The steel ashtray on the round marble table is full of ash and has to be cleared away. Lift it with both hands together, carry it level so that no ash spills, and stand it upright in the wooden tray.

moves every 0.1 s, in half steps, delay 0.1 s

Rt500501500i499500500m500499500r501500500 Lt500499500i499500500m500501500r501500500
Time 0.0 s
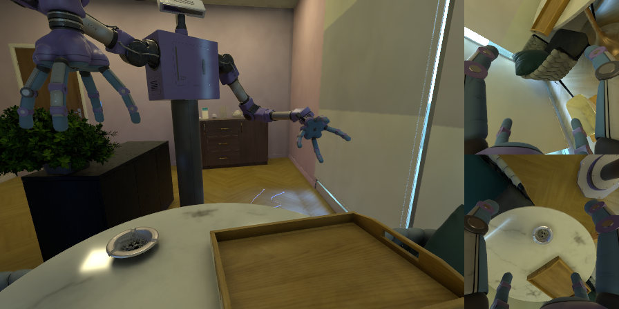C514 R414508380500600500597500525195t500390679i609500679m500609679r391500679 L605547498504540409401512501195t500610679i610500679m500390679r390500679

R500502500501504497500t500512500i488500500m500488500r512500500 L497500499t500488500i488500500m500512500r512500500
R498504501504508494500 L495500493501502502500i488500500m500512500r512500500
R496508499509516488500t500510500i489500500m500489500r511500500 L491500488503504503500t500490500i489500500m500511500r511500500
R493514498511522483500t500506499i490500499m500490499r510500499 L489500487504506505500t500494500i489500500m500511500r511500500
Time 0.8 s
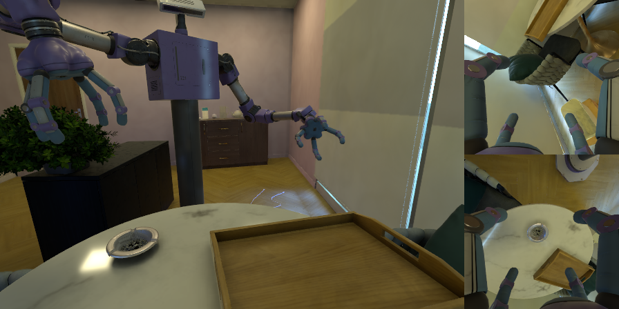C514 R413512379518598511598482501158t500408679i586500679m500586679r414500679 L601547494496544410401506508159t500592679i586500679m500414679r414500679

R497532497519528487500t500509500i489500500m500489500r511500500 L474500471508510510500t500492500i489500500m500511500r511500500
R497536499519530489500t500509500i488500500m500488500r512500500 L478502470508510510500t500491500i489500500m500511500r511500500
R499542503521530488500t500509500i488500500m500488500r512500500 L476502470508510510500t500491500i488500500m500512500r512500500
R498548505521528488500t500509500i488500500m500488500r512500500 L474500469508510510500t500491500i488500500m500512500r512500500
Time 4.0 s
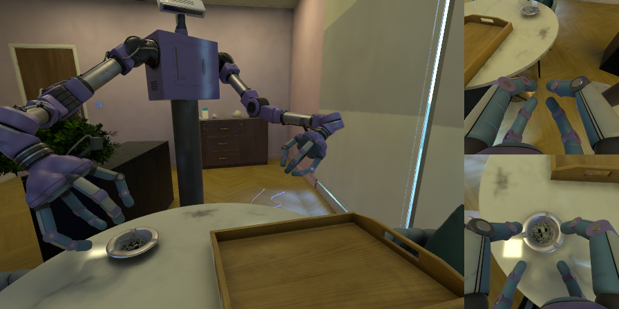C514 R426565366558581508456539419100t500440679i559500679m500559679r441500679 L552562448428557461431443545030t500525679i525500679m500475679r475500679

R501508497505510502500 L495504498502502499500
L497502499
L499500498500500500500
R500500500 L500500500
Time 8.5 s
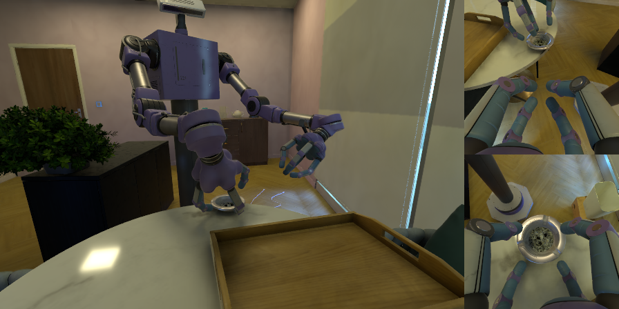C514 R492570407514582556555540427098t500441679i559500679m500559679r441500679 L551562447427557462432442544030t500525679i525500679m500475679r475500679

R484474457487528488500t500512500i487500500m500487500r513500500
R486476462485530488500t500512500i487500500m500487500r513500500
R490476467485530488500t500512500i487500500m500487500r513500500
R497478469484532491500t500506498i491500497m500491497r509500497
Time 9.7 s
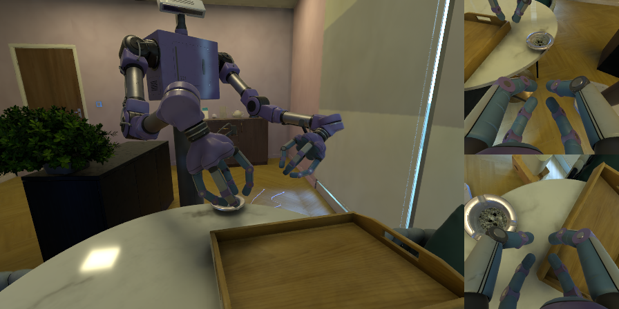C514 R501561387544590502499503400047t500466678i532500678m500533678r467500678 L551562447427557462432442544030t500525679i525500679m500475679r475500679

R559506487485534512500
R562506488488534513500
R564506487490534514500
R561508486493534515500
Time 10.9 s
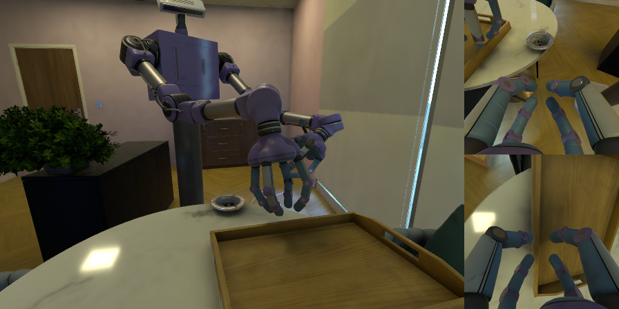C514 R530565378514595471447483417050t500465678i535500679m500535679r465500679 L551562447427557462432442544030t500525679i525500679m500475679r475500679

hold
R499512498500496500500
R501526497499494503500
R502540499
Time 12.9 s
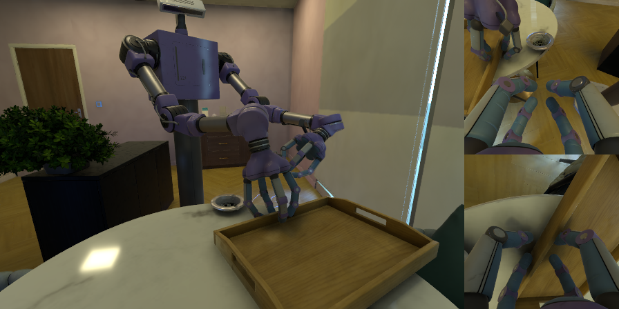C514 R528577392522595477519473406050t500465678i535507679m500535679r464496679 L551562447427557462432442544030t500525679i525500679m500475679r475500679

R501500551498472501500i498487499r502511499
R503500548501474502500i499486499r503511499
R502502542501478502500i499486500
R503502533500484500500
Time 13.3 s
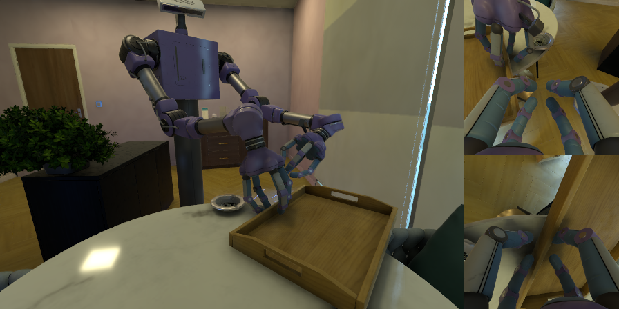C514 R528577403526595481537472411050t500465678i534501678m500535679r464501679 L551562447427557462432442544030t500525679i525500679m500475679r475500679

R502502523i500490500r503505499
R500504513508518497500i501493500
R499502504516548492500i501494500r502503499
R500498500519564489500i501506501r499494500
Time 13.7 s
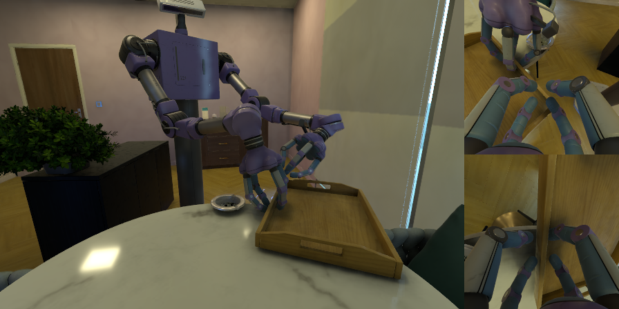C514 R529578408527595484538474411050t500465678i533490678m500535679r467508678 L551562447427557462432442544030t500525679i525500679m500475679r475500679

R499500498517564489500i501510501r498492501
R499502498512542493500i501511501r498492501
R501498496505518496500t500501500
Rm494500500
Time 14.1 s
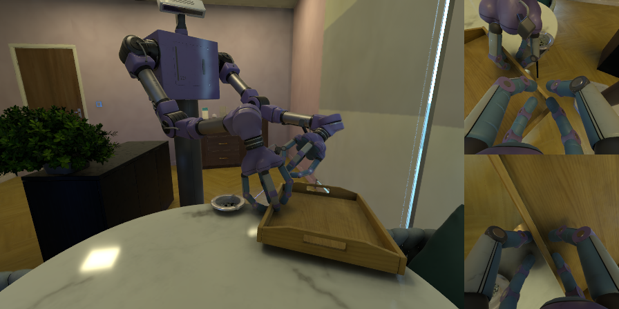C514 R529578409527595484497485401051t500464679i534498679m504535679r466502679 L551563447427557462432442544030t500525679i525500679m500475679r475500679

Rm493500500
Rm493500500
Rt500501500
Rm494500500
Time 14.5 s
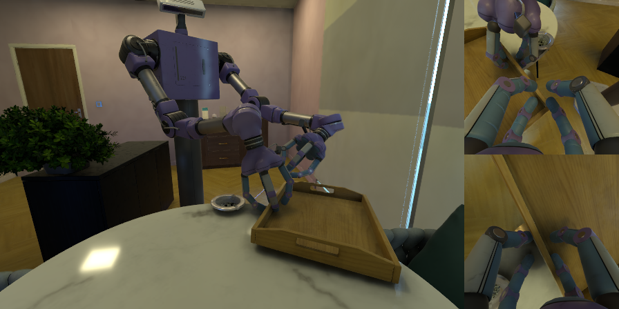C514 R529577408528595484495485401051t500465679i534500679m502535679r466500679 L551563447427557462432442544030t500525679i525500679m500475679r475500679

R500500500m494500500
Rt500501500
Rm494500499
Rt500501500
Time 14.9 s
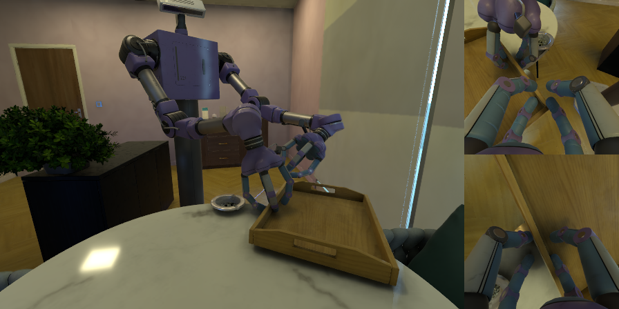C514 R529577408528595484495485401050t500465679i534500679m500535679r466500679 L551562447427557462432442544030t500525679i525500679m500475679r475500679

hold
R497500499500508500500
R497500497503516497500m495499500
R497498497505520496500
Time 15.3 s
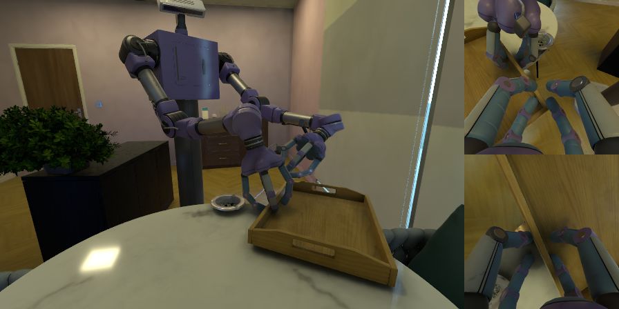C514 R529578408527595484494485401050t500465679i534500679m500535679r466500679 L551562447427557462432442544030t500525679i525500679m500475679r475500679

R496498495505524496500
R496496495507528495500
R496498495507530495500m494499499
R496498495507528495500
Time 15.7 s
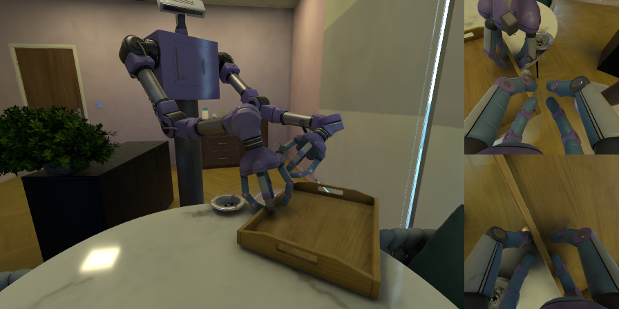C514 R528578408527595484478490403051t500465679i534500679m500535679r466500679 L551563447427557462432442544030t500525679i525500679m500475679r475500679

R497498497507526495500t500502499
R497496497505522496500m496499499
R499496498503514497500
hold
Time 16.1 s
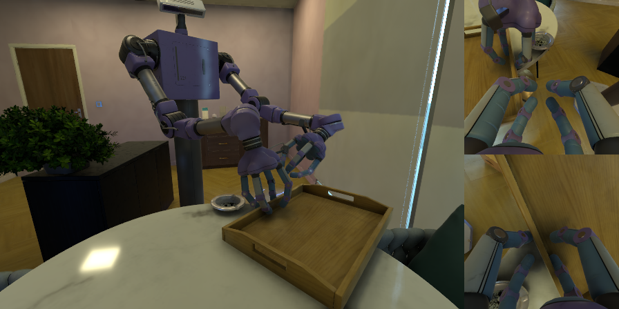C514 R527578407527595483460496409051t500465679i534500679m499535679r466500679 L551563447427557462432442544030t500525679i525500679m500475679r475500679

R499498498502504499500
hold
R498498501
Rt500503498m496499499
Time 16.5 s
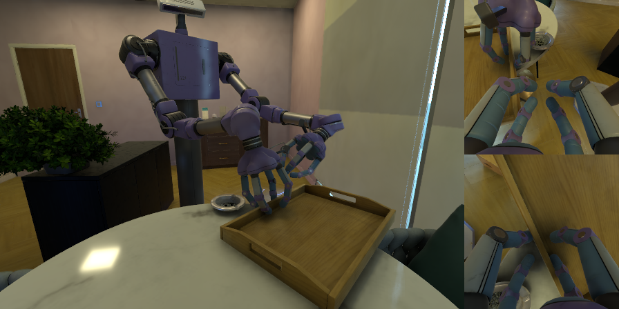C514 R527578406527595484457497410051t500465679i534500679m499535679r466500679 L551563447427557462432442544030t500525679i525500679m500475679r475500679

hold
hold
Rm497498499
R503498503
R505498509
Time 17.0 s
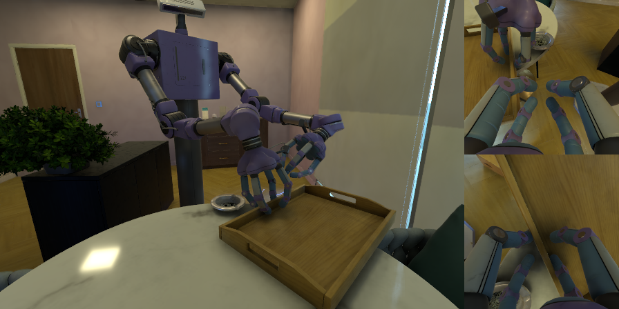C514 R527578407527595484457497410050t500465678i534500679m499535679r466500679 L551563447427557462432442544030t500525679i525500679m500475679r475500679

R507498512498496501500
R503498508494486502500m499498500
R501498502491472505500t500501500
R499500503488454509500t500499501m501498500
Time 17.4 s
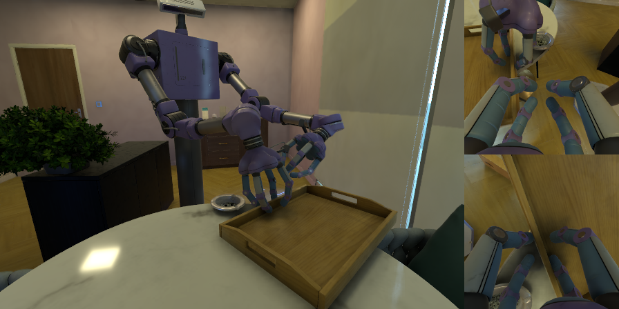C514 R528577408528595483462495408048t500467678i534500679m497535679r466500679 L551562447427557462432442544030t500525679i525500679m500475679r475500679

R499502503486452509500m502500500
R500502500491472505500m502501500
Rm502501500
Rt500499500
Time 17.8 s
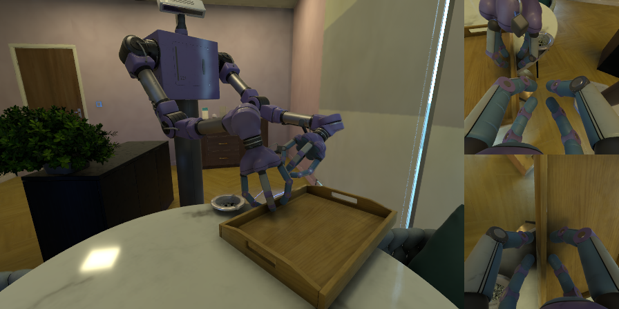C514 R528577408527595483490485402048t500466679i534500679m499534679r466500679 L551562447427557462432442544030t500525679i525500679m500475679r475500679

hold
R497494499
R494482496 L495502498
R488464491t500504500i494500500m500496500r505500500 L492502495
R480448486501504497500 L486504492
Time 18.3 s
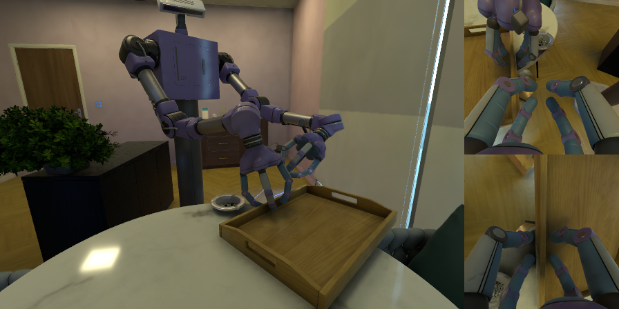C514 R528576408527595483490485402050t500465679i534500679m500534679r466500679 L551563447427557462432442544030t500525679i525500679m500475679r475500679

R470444488501510496500t500504500i494500500m500495500r505500500 L484504491
R456458495502520493500t500504500i496500499m500495500r505500500 L481506490
R448478502500528489500t500501500i497500499m500498499r502500499 L481504488
R447492507500532487500t500508497i487500494m500489495r512500495 L476506486
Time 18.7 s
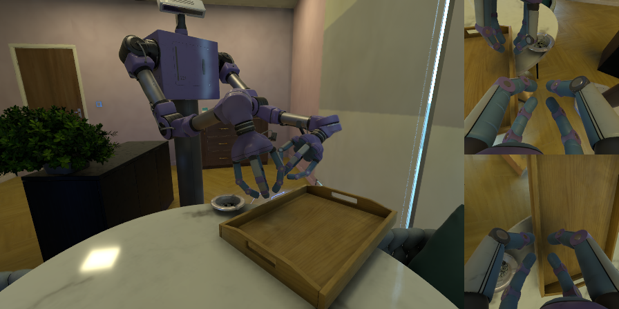C514 R521565406529594481482486403040t500470679i528500679m500529679r471500679 L548564445427557462432442544030t500525679i525500679m500475679r475500679

R450500510501534485500t500501499i497500499m500497499r503500499 L473506484
R453504511503534484500t500507497i490500496m500490496r510500496 L470508483
R454504513503532484500t500510495i487500493m500485493r515500492 L468508482
R454502513503530484500t500498502i506500503m500504503r495500503 L468510482
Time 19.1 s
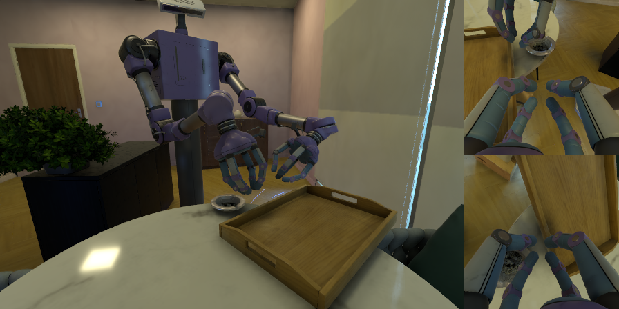C514 R510564408534590474457490410029t500474677i521500676m500523676r478500676 L542565442427557462432442544030t500525679i525500679m500475679r475500679

R454502515502530482500t500497502i504500502m500504502r496500502 L468510482
R456504514502530482500t500493504i513500506m500512506r487500506 L468510482
R457504516504530482500 L470508483
R459502517504530482500i505500502 L470508481
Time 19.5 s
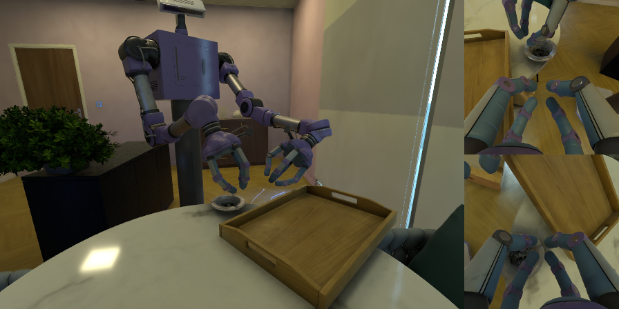C514 R501564410539586467437499423028t500475677i522500677m500522677r478500677 L535567438427557462432442544030t500525679i525500679m500475679r475500679

R460502519504530482500t500499501 L470508481
R461502521503530480500 L470508481
R461504521505528479500 L468508482
R463504520505526479500 L468508482
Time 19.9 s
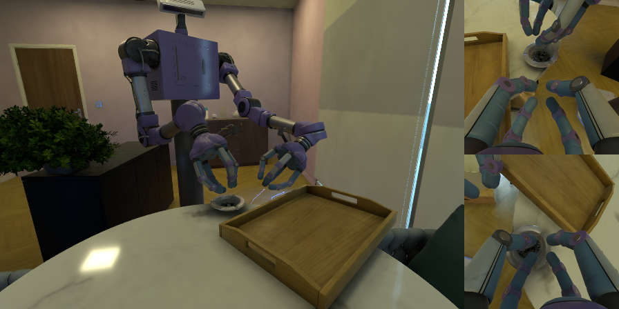C514 R492564414543581460421512440034t500473679i526500679m500526679r473500678 L528569434427557462432442544030t500525679i525500679m500475679r475500679

R465502521504526477500 L470510481
R467502525504528477500 L470508481
R465504526506526476500 L470508483
R467504525506526476500 L473508484
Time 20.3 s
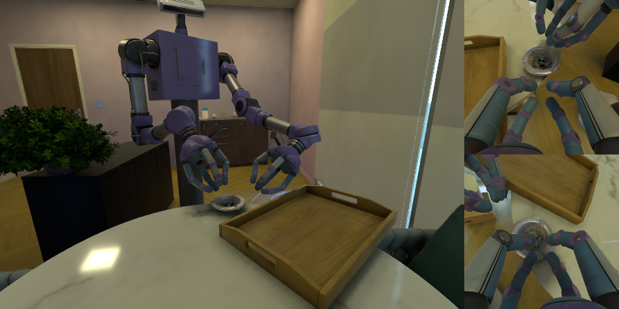C514 R484565419547575454414528458034t500473679i526500679m500526679r473500678 L521571430427557462432442544030t500525679i525500679m500475679r475500679

R469506526506526476500 L473506484
R477510530508524476500 L478506487
R485520529506520476500 L481506490
R503536525505514483500 L484504491
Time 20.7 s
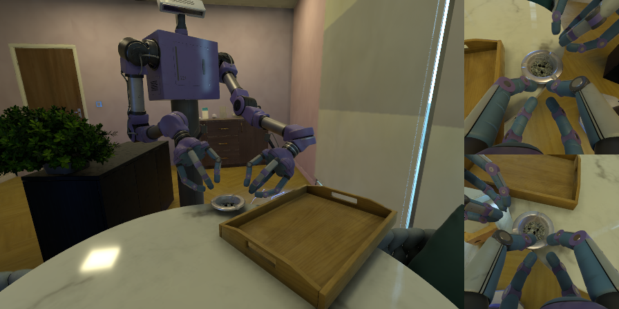C514 R478566425551569448414545476034t500473679i526500679m500526679r473500678 L516572426427557462432442544030t500525679i525500679m500475679r475500679

R518544519503508490500 L486504492
R523538511501504496500 L492504495
R517526506 L492502496
R510512503
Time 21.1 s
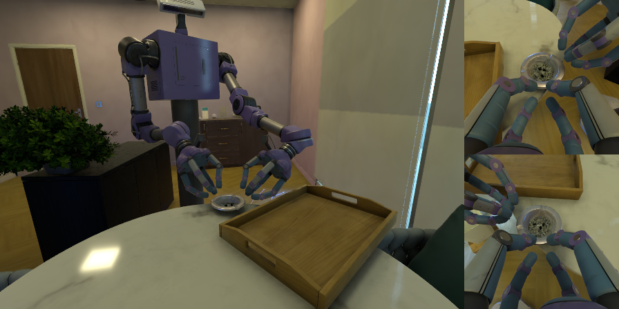C514 R480574429553566446417553484034t500473679i526500679m500526679r473500678 L513573425427557462432442544030t500525679i525500679m500475679r475500679

hold
hold
R505508496 L493508498500502500500
R509514490 L485518495
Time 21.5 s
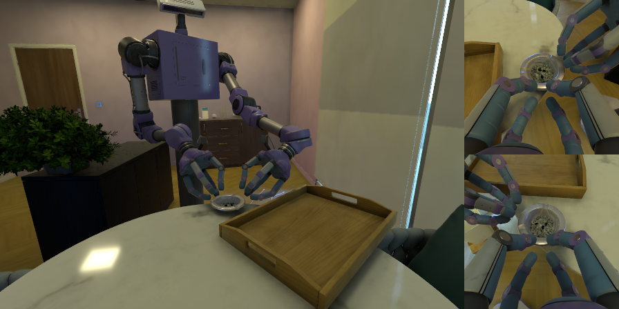C514 R481575429553565446417553484034t500473679i526500679m500526679r473500678 L512573425427557462432442544030t500525679i525500679m500475679r475500679

R512514485 L482520492
R513508484 L484516491
R515504484 L485510493
R514502486t500505500i496500501m500496501r504500501 L486504492
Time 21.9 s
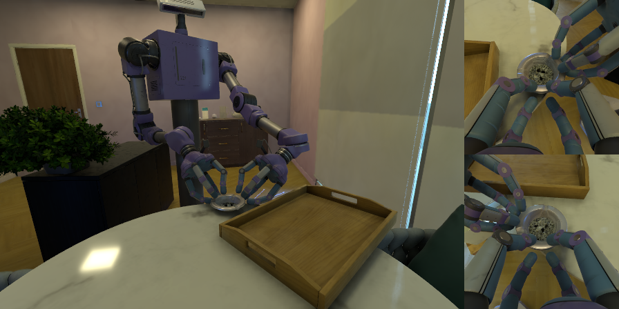C514 R484577426553566446417553484033t500473679i526500679m500525678r473500678 L509577423427557463432442545030t500525679i525500679m500476678r475500679

R511502490 L485504493m499498501
R506502493t500506500i495500500m500496501r505500500 L487504494t500495500i496500500m499503501r504500500
R503502497t500506500i493500499m500495500r506500499 L490502497
Rt500505500i493500500m500494500r506500500 L492502501t500495500i495500500m499503501r505500500
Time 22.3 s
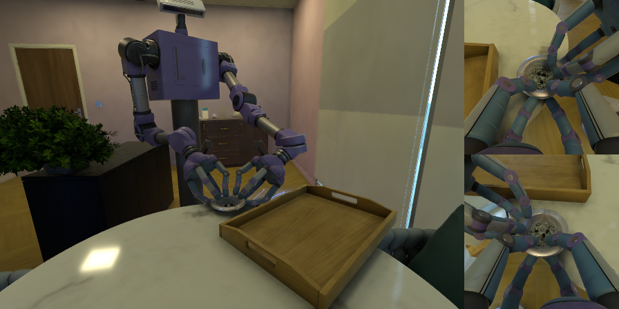C514 R486578424552566446417553484024t500478679i523500680m500522679r477500679 L506577421427557463432442545027t500524679i524500679m501478678r475500679

R500502500t500506500i494500500m500494500r505500500 Lt500495500i495500500m499505500r505500500
Rt500506500i494500500m500499500r505500500 Lt500495500i495500500m499505500r505500500
R500502500t500501499i493500499r506500499 L500500500t500495500i495500500m499500500r505500500
R500504500i494500499r501499499 Lt500500499i495500500r501500500
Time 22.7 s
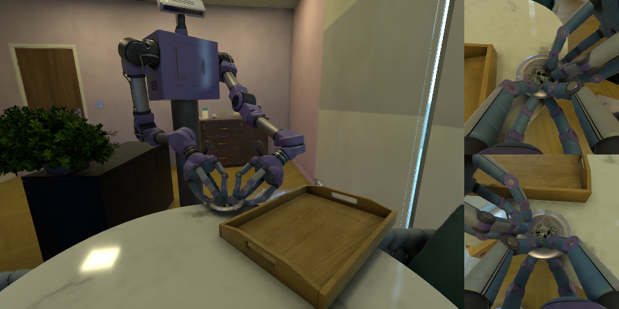C514 R486578424553566446417553484016t500483680i516500680m501518680r482501680 L505578422427557463432442545017t500518679i519500679m500481680r481500679

Ri494500499 Lt500496497i495500497m500507496r505500497
Rt500506498i495500497m499494497r506499497 Lt500491495i488500493m500516492r513500493
Rt500512495i488501492m499486493r514500493 Lt500486493i482500488m500523488r521500488
Rt500516492i481501487m500479488r521500488 L501498497t500486493i481499488m501522488r521500487
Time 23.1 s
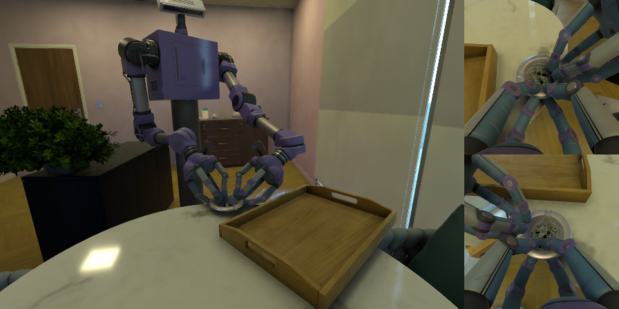C514 R486578424553565446417553484016t500483679i512499680m500518679r483500679 L505578422427557463432442545014t500516678i516501679m500483679r482500679

R500496500t500516491i480501487m500478487r522500487 L503494497m501520489r520500488
R501490497 L504488494i483497490
R502478493500502500500i482501488 L505478490500502500500i484496490
R502468489 L507468485r519501489
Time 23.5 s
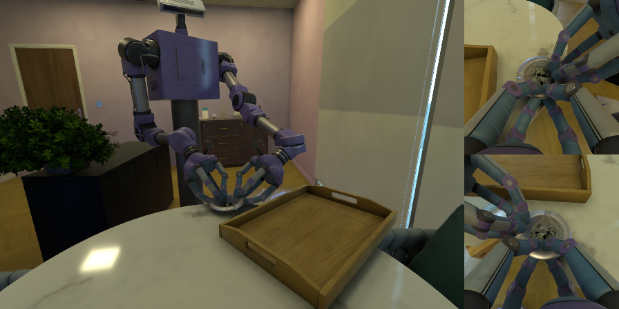C514 R487578423553565446417553484012t500485679i510499678m498517679r486501678 L505576421426557463432442545010t500514678i513502677m499485678r484500678

R505460485498502501500r520499488 L508460482499502498500
R505458485 L508458482499502498500
R504460488499502503500 L506462483497502499500
R502466489 L505468485i485495491m502519489
